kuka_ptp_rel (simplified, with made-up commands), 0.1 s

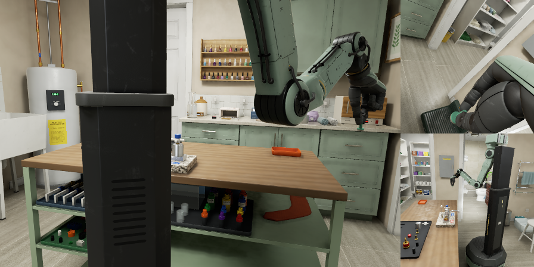R joints -24 15 108 -7 -81 8, 627 236 1057, 10 2 -99, 97 24 10, 0, tips 20 44 149, 22 67 150, 8 54 76, -13 51 68. Torso joints 786. Base. Camera -112 -462 1143, 25 95 -17, 97 -25 2

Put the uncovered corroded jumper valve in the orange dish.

PTP_REL {A1 -2.15, A2 0.75, A3 -1.67, A4 -0.31, A5 1.53, A6 0.08}
